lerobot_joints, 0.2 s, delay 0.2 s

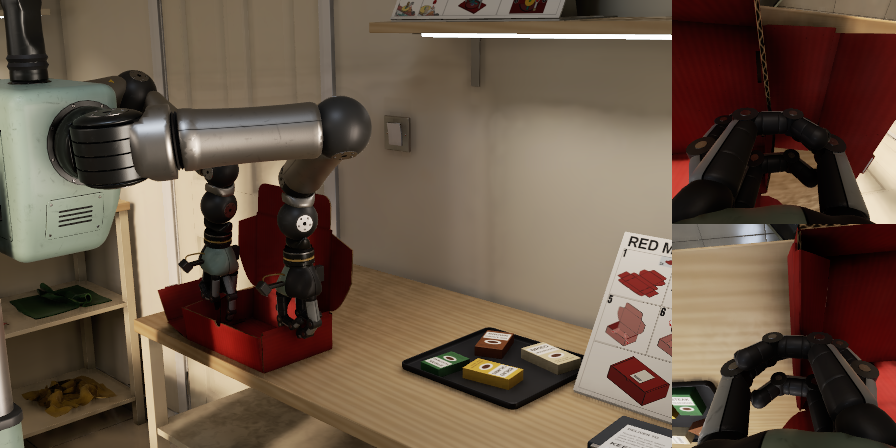R joints 95 33 -119 108 -63 -4 71, 472 -165 56, 0 1 -100, -3 100 1, 23, tips 0 2 133, 23 -23 94, 0 43 145, -23 -23 94. L joints 97 18 -124 102 -67 -1 83, 470 133 47, 0 16 -99, 1 99 16, 32, tips 0 -1 135, 23 20 92, 0 -51 146, -23 24 92. Torso joints 846. Base. Camera -552 -1476 685, 63 74 -24, 76 -66 -3
{"right_j1.pos": 94.9, "right_j2.pos": 33.2, "right_j3.pos": -118.5, "right_j4.pos": 107.7, "right_j5.pos": -63.4, "right_j6.pos": -3.6, "right_j7.pos": 71.0, "right_grip.pos": 19, "right_thumb_x.pos": 0.0, "right_thumb_y.pos": 2.2, "right_thumb_z.pos": 132.9, "right_index_x.pos": 23.0, "right_index_y.pos": -23.2, "right_index_z.pos": 94.4, "right_middle_x.pos": 0.0, "right_middle_y.pos": 43.3, "right_middle_z.pos": 145.4, "right_ring_x.pos": -23.0, "right_ring_y.pos": -23.2, "right_ring_z.pos": 94.1, "left_j1.pos": 96.9, "left_j2.pos": 17.6, "left_j3.pos": -123.6, "left_j4.pos": 102.5, "left_j5.pos": -67.0, "left_j6.pos": -1.5, "left_j7.pos": 82.6, "left_grip.pos": 25, "left_thumb_x.pos": 0.0, "left_thumb_y.pos": -1.0, "left_thumb_z.pos": 135.2, "left_index_x.pos": 23.0, "left_index_y.pos": 19.6, "left_index_z.pos": 91.6, "left_middle_x.pos": 0.0, "left_middle_y.pos": -50.8, "left_middle_z.pos": 146.4, "left_ring_x.pos": -23.0, "left_ring_y.pos": 24.1, "left_ring_z.pos": 91.7, "t1.pos": 846.2, "forward.pos": 0.0, "left.pos": 0.0, "turn_left.pos": 0.0}

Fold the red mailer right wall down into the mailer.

{"right_j1.pos": 94.8, "right_j2.pos": 17.3, "right_j3.pos": -122.5, "right_j4.pos": 100.4, "right_j5.pos": -73.5, "right_j6.pos": -3.2, "right_j7.pos": 80.4, "right_grip.pos": 4, "right_thumb_x.pos": 0.0, "right_thumb_y.pos": 2.9, "right_thumb_z.pos": 130.5, "right_index_x.pos": 23.0, "right_index_y.pos": -18.2, "right_index_z.pos": 106.6, "right_middle_x.pos": 0.0, "right_middle_y.pos": 36.8, "right_middle_z.pos": 145.5, "right_ring_x.pos": -23.0, "right_ring_y.pos": -17.2, "right_ring_z.pos": 105.7, "left_j1.pos": 96.5, "left_j2.pos": 17.4, "left_j3.pos": -123.8, "left_j4.pos": 101.6, "left_j5.pos": -66.8, "left_j6.pos": -1.2, "left_j7.pos": 82.0, "left_grip.pos": 25, "left_thumb_x.pos": 0.0, "left_thumb_y.pos": -1.2, "left_thumb_z.pos": 134.6, "left_index_x.pos": 23.0, "left_index_y.pos": 19.6, "left_index_z.pos": 91.7, "left_middle_x.pos": 0.0, "left_middle_y.pos": -50.4, "left_middle_z.pos": 146.4, "left_ring_x.pos": -23.0, "left_ring_y.pos": 23.5, "left_ring_z.pos": 92.4, "t1.pos": 848.1, "forward.pos": 0.2, "left.pos": 0.1, "turn_left.pos": 0.0}
